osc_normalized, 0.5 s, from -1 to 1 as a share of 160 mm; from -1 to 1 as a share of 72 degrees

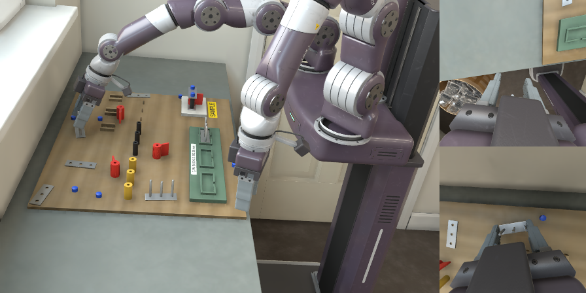R 708 -82 52, 39 10 -92, 25 -97 0, 57. L 291 369 152, 0 0 -100, -34 -94 0, 50. Base. Camera 448 1184 759, -9 -85 -52, -99 5 11

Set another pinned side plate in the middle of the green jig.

[-0.002, -0.001, 0.118, 0.000, 0.000, 0.000, 0.00, 0.000, 0.000, 0.000, 0.000, 0.000, 0.000, -0.07, 0.000, 0.000, 0.000]
